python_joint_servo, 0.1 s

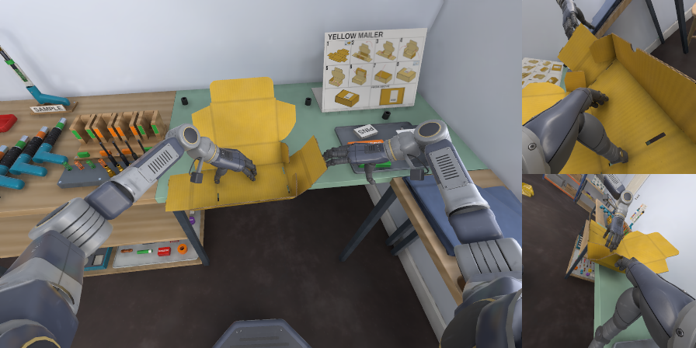R joints 52 55 -57 55 93 -85 -84, 541 -280 831, 7 22 -97, 26 94 23, 96, tips 15 -35 108, 21 127 110, 5 128 110, -13 129 107, -29 120 89. L joints 23 59 -72 51 89 -61 -73, 587 61 774, 12 -2 -99, -8 100 -3, 96, tips 16 13 122, 21 -106 124, 4 -107 125, -13 -107 122, -28 -103 103. Torso joints 544. Base. Camera 105 -4 1400, 62 -3 -78, -4 -100 0
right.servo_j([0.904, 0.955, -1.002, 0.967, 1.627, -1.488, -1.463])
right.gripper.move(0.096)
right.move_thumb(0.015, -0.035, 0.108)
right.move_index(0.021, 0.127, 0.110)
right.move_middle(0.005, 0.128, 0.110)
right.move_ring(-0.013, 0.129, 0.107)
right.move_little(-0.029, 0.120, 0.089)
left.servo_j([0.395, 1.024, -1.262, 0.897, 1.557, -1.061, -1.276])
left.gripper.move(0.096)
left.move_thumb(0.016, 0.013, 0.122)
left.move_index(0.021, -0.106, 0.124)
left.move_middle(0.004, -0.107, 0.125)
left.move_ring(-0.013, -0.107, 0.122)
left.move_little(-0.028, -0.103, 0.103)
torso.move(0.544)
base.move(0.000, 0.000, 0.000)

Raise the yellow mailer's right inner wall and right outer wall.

right.servo_j([0.788, 1.044, -0.972, 0.872, 1.651, -1.511, -1.475])
right.move_thumb(0.015, -0.025, 0.116)
right.move_index(0.021, 0.115, 0.119)
right.move_middle(0.004, 0.117, 0.119)
right.move_ring(-0.013, 0.117, 0.116)
right.move_little(-0.028, 0.108, 0.099)
left.servo_j([0.365, 1.020, -1.273, 0.850, 1.557, -1.074, -1.304])
left.gripper.move(0.090)
left.move_thumb(0.012, 0.007, 0.123)
left.move_index(0.021, -0.107, 0.124)
left.move_middle(0.010, -0.100, 0.127)
left.move_ring(-0.013, -0.106, 0.122)
left.move_little(-0.028, -0.104, 0.102)
torso.move(0.543)
